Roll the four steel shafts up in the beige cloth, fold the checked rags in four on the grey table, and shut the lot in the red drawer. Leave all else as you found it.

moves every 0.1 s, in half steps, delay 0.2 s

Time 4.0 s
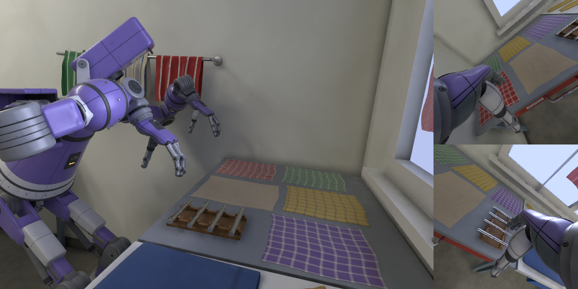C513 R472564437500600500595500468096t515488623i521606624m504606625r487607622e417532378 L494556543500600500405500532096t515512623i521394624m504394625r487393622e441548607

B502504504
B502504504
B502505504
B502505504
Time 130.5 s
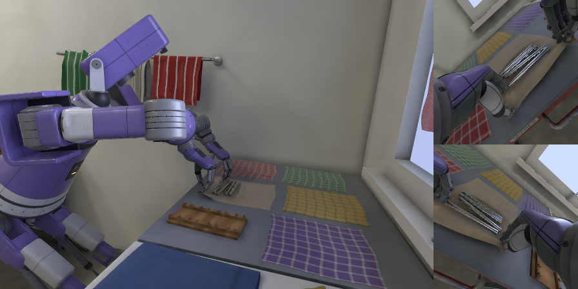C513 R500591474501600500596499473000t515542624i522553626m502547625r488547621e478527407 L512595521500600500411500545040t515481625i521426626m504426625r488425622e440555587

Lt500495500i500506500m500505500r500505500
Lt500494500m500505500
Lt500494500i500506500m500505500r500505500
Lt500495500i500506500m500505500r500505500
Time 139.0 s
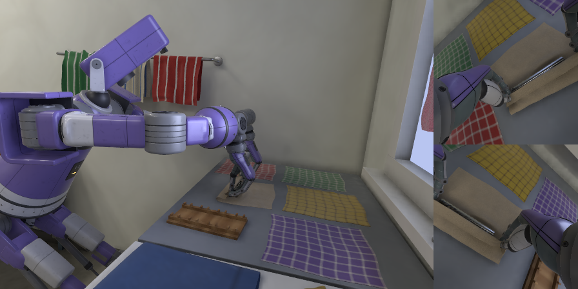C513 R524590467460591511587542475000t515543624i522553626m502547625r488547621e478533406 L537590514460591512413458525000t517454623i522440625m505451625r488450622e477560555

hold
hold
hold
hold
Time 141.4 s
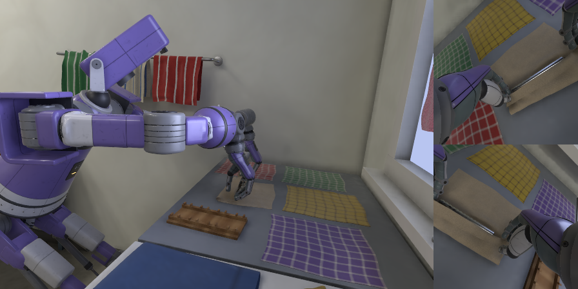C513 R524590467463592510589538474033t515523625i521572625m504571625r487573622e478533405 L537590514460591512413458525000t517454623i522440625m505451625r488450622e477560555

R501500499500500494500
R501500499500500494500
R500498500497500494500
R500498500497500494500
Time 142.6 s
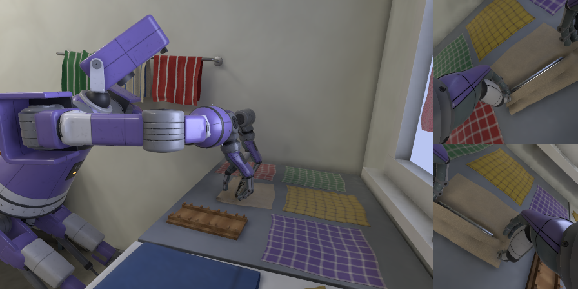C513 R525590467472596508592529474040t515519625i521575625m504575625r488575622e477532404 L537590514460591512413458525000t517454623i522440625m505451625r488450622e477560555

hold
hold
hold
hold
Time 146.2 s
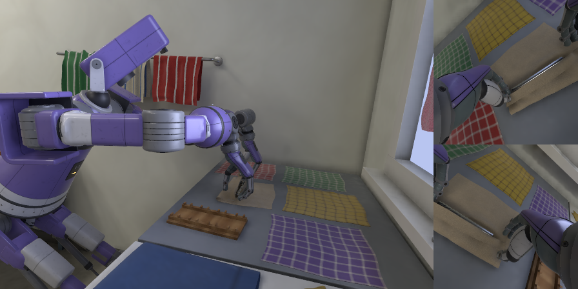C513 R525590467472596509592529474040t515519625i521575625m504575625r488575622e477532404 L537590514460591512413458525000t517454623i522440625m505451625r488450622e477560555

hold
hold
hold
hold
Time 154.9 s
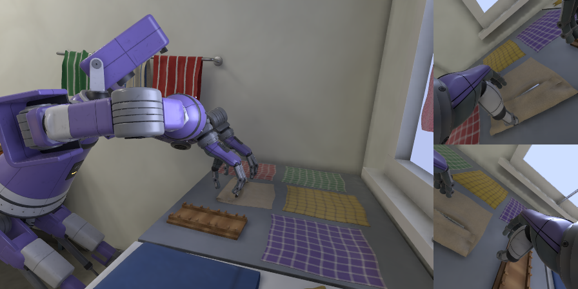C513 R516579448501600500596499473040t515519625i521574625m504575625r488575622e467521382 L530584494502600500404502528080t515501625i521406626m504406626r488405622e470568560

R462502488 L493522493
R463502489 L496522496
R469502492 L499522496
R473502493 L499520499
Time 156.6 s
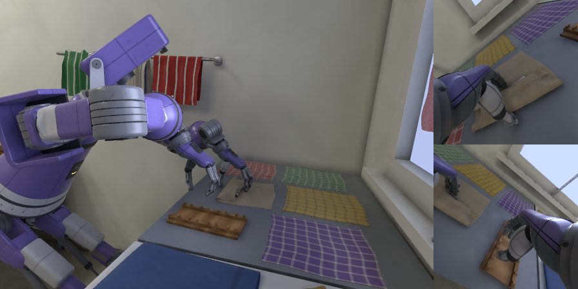C513 R498580443500600500596500473040t515519625i521574625m504575625r488575622e463521375 L527595492501600500404501528080t515501625i521406626m504406626r488405622e467573560

L504500499t500489500i500509500m500512500r500511500
L504500499t500490500i500509500m500512500r500511500
L504500499t500490500i500509500m500512500r500512500
L504498499501500501500t500490500i500510500m500499500r500511500
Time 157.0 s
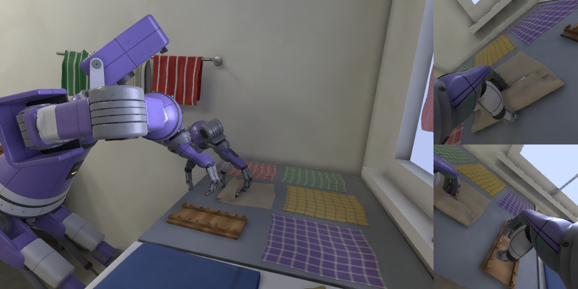C513 R498580443500600500596500473040t515519625i521574625m504575625r488575622e463521375 L527595491499600500404499528059t515490625i521415626m504418626r488417622e468573559

L504500499t500502499i500511499m500497499r500500499
L504502499500500503500t500492499i500504499m500505498r500502499
L504502499500500503500
L504500499t501489499i500503499r500501500
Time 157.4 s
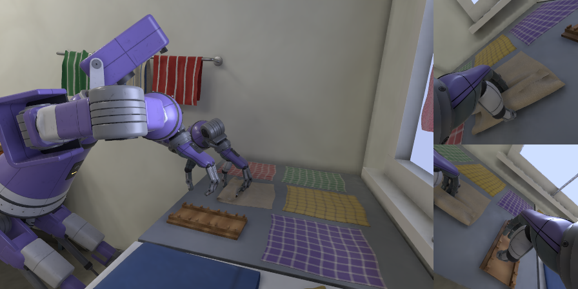C513 R498580443500600500596500473040t515519625i521574625m504575625r488575622e463521375 L528595491499600501404499528054t515491624i521424626m504420625r488424622e469572558

L504500499500500503500t501488499i500504499m500505499r500501500
L506500500501500504500t501487499i500505499
L506500500t501486499i500506499
L504502499501500504500t500491500i500503500m500504500
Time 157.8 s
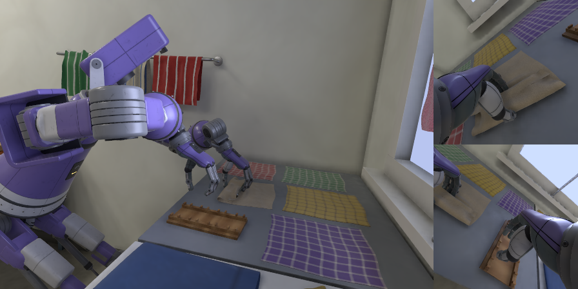C513 R498580443500600500596500473040t515519625i521574625m504575625r488575622e463521375 L529595491496600501404496528051t515490624i521424625m504424625r488425621e470572557

L504502499501500504500t500491500
L504502499501500504500i500503500
L504504499501500504500m500504500
L503504500
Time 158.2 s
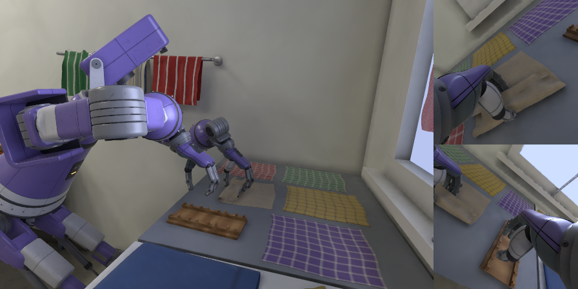C513 R498580443500600500596500473040t515519625i521574625m504575625r488575622e463521375 L530594491494600502404493528049t515489624i521425625m504425625r488425621e471571556

Lt501491500i500504500m500504500
Lt501492499
Lt501492499m500504499
Lt500492499i500504499m500505499
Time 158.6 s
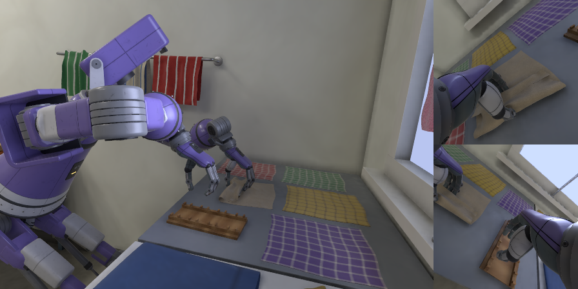C513 R498580443500600500596500473040t515519625i521574625m504575625r488575622e463521375 L530594490492600502404492528045t515486624i521426625m504426626r488425621e472571555

hold
hold
hold
hold
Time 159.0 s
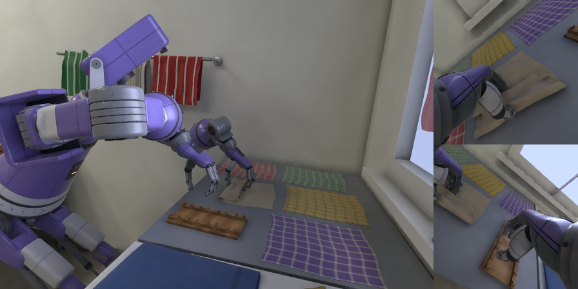C513 R498580443500600500596500473040t515519625i521574625m504575625r488575622e463521375 L530593490492600502404492528043t515485624i521427625m504427625r488425621e472571555

L499506501t500494500i500502500m501502500r500499500
L499504501t500499500i500496500m500496500r500495500
L500500500t500505500i500490500m500490500r500490500
L500498500t500506500i500489500m500490500r500490500
L503492500t500507500i500492500m500491500
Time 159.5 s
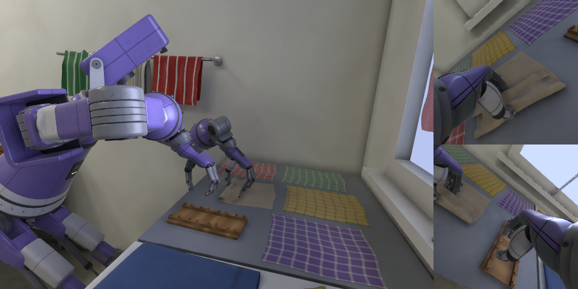C513 R498580443500600500596500473040t515519625i521574625m504575625r488575622e463521375 L530593491492600502404492528048t515486624i521423625m504423625r488421621e472571555

L503486500t500503500m500496500
L503482500
L501480499
L501486499
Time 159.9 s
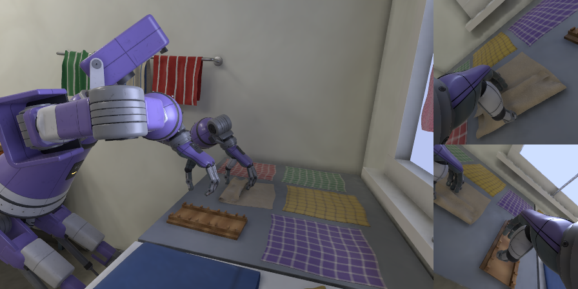C513 R498580443500600500596500473040t515519625i521574625m504575625r488575622e463521375 L531591491492600502404492528062t515492624i521415625m504415625r488414621e473570555

hold
hold
L500498503
L501492504
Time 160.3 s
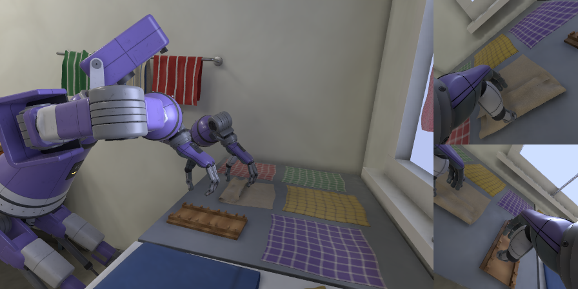C513 R498580443500600500596500473040t515519625i521574625m504575625r488575622e463521375 L531589490492600502404492528062t515492624i521415625m504415625r488414621e473569554

L502484510499500496500
L503478514498500493500
L505474524497500492500e491484524
L508474532497500492500
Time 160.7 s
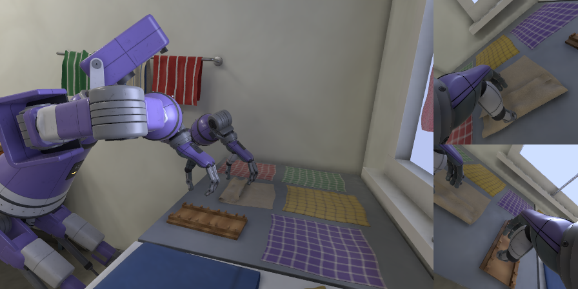C513 R498580443500600500596500473040t515519625i521574625m504575625r488575622e463521375 L531587492494600502404494528062t515492624i521415625m504415625r488414621e473568556

L511482541497500489500
L511492544497500486500
L514496546497500486500
L512498545496500487500
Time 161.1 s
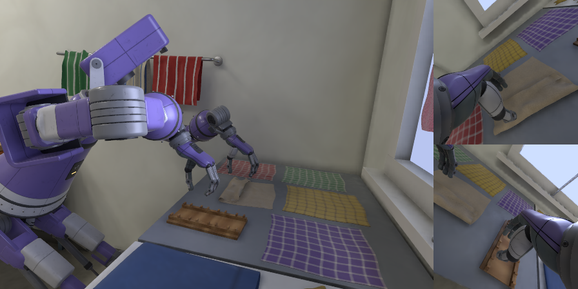C513 R498580443500600500596500473040t515519625i521574625m504575625r488575622e463521375 L533583500503600500404503528062t515492624i521415625m504415625r488414621e469566563

L511500546496500487500
L511500544496500487500
L511498538497500489500
L508500532497500492500
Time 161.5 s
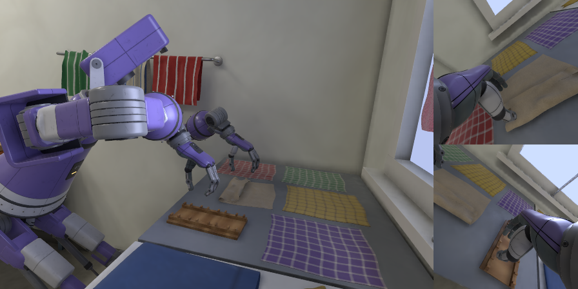C513 R498580443500600500596500473040t515519625i521574625m504575625r488575622e463521375 L536582509512599496405512528062t515492624i521415625m504415625r488414621e462566570

L506500523498500493500
L505500515
hold
hold
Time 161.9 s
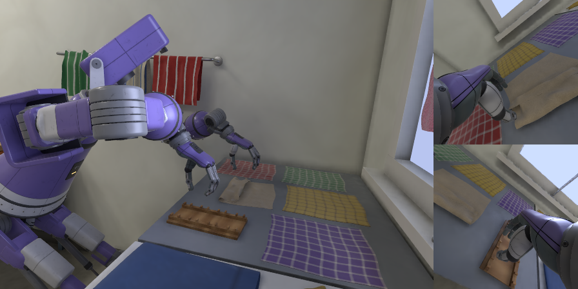C513 R498580443500600500596500473040t515519625i521574625m504575625r488575622e463521375 L538582514517598495406517528062t515492624i521415625m504415625r488414621e458565574

hold
L501502501
L503502503
L506506506499500499500
L509508508
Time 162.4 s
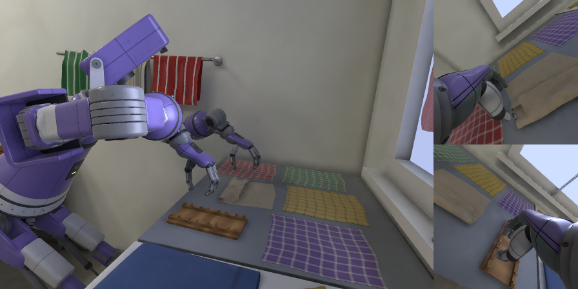C513 R498580443500600500596500473040t515519625i521574625m504575625r488575622e463521375 L538582514517598495405517528062t515492624i521415625m504415625r488414621e458565574

L513512510500500497500
L513514510
L513514510500500497500
L514514511
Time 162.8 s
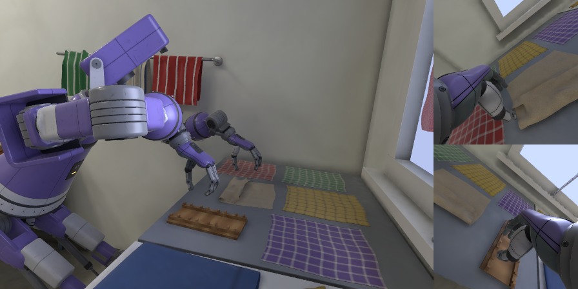C513 R498580443500600500596500473040t515519625i521574625m504575625r488575622e463521375 L541585516518598495406519528062t515492624i521415625m504415625r488414621e457566574

L516514512
L514516511499500499500
L511518508
L507520504
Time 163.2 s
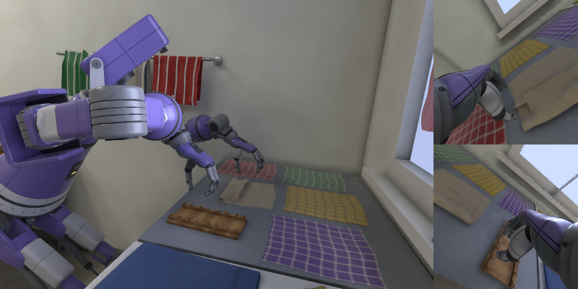C513 R498580443500600500596500473040t515519625i521574625m504575625r488575622e463521375 L544587518519598494406520527062t515492624i521415625m504415625r488414621e456567574

L506524500
L507522498
L513516496
L518510493
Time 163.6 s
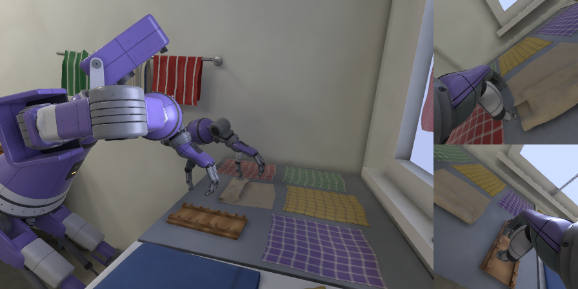C513 R498580443500600500596500473040t515519625i521574625m504575625r488575622e463521375 L545592519519598494406520527062t515492624i521415625m504415625r488414621e456568574

L520504491
L521500490
L520498488
L517498486
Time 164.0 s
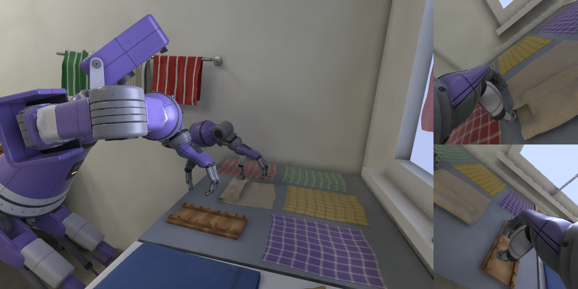C513 R498580443500600500596500473040t515519625i521574625m504575625r488575622e463521375 L549593517519598494406520527062t515492624i521415625m504415625r488414621e459570571

L515498487
L511498488
L507500493
L506500494
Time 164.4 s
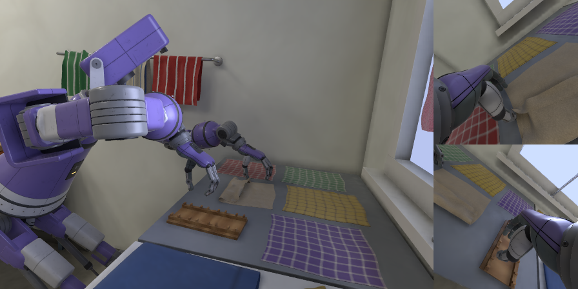C513 R498580443500600500596500473040t515519625i521574625m504575625r488575622e463521375 L552593515519598494406520527062t515492624i521415625m504415625r488414621e462570567

L503500497
hold
hold
hold
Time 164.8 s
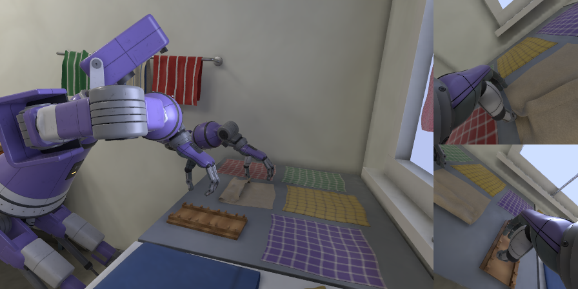C513 R498580443500600500596500473040t515519625i521574625m504575625r488575622e463521375 L553593514520598494406520527062t515492624i521415625m504415625r488414621e462571567

L501500499
L504500499
L507498496
L510498493
L513500487
L512500484
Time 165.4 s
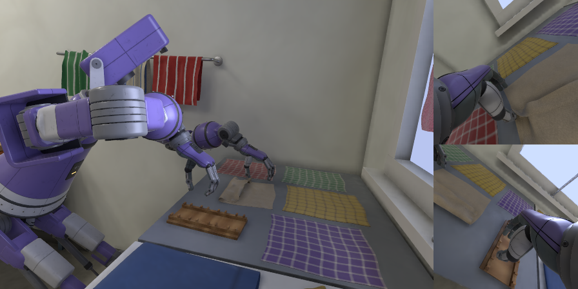C513 R498580443500600500596500473040t515519625i521574625m504575625r488575622e463521375 L554593513520598494406520527062t515492624i521415625m504415625r488414621e464571565

L505496483
L498494482
L493496479
L490496479e503498500
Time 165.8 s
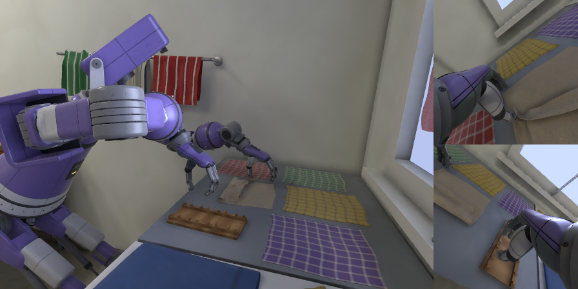C513 R498580443500600500596500473040t515519625i521574625m504575625r488575622e463521375 L555592510519598494406520527062t515492624i521415625m504415625r488414621e466571563

L488496480
L488496480
L488498480
L490498479
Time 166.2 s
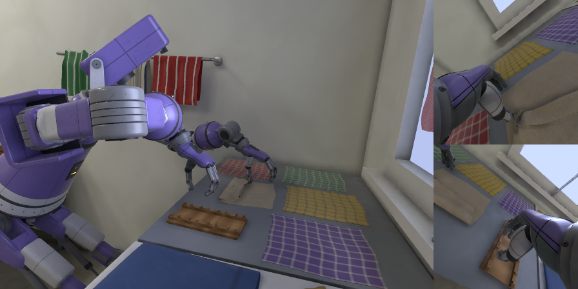C513 R498580443500600500596500473040t515519625i521574625m504575625r488575622e463521375 L553591506520598494406520527062t515492624i521415625m504415625r488414621e466571562

L490498479
L490498479
L488498480
L488498480
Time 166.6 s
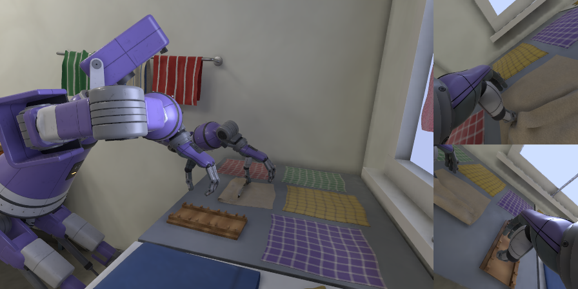C513 R498580443500600500596500473040t515519625i521574625m504575625r488575622e463521375 L551591502520598494406520527062t515492624i521415625m504415625r488414621e467572561

L491498483
L494498486
L496500490
L496500493
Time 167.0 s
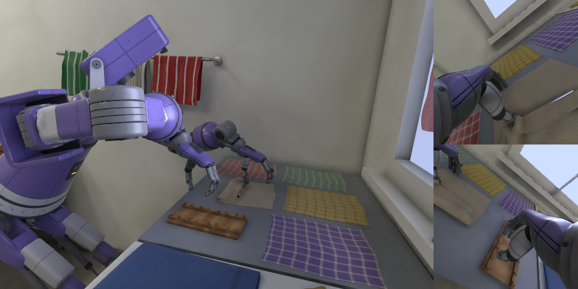C513 R498580443500600500596500473040t515519625i521574625m504575625r488575622e463521375 L549590498520598494406520527062t515492624i521415625m504415625r488414621e468573559

hold
L499500499
hold
hold
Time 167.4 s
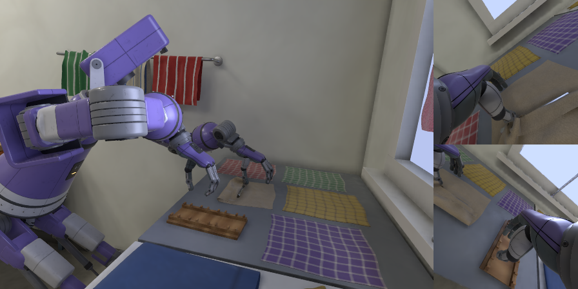C513 R498580443500600500596500473040t515519625i521574625m504575625r488575622e463521375 L548590497520598494406520527062t515492624i521415625m504415625r488414621e468573559

L500500503
L501500504
L503500508
L503500511
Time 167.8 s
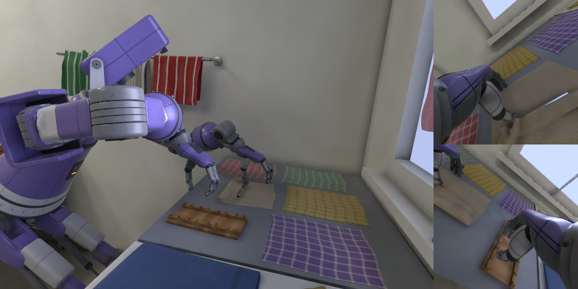C513 R498580443500600500596500473040t515519625i521574625m504575625r488575622e463521375 L548590497519598494406520527062t515492624i521415625m504415625r488414621e468573559

L505502515
L506502517
L505502518
L505500518
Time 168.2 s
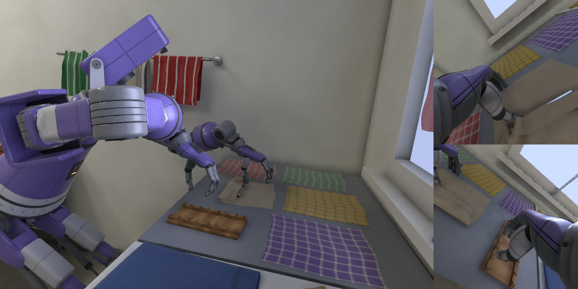C513 R498580443500600500596500473040t515519625i521574625m504575625r488575622e463521375 L549591499519598494406520527062t515492624i521415625m504415625r488414621e467572561

L505502518
L506502517
L507504515
L509504517
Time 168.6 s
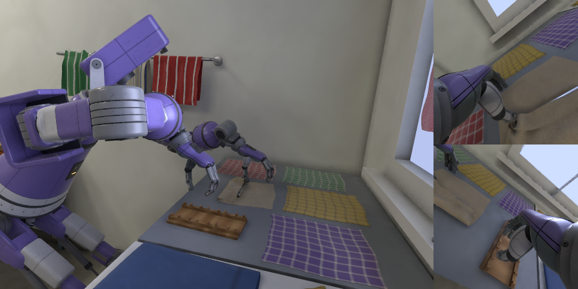C513 R498580443500600500596500473040t515519625i521574625m504575625r488575622e463521375 L550591503519598494406520527062t515492624i521415625m504415625r488414621e466572562

L509504517
L509504517
L509504514
L509504514
